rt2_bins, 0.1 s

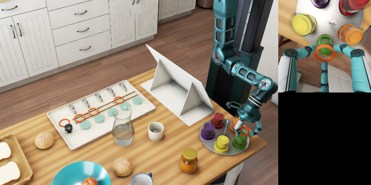R 206 299 104, 0 0 -100, -99 15 0, 53, tips 0 -34 152, 30 17 152, -30 17 152. Base. Camera 1209 698 1155, -51 -57 -65, -74 67 0

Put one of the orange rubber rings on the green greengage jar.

0 128 128 128 128 128 128 191 128 127 128 128 128 128 127 128 127 128 128 128
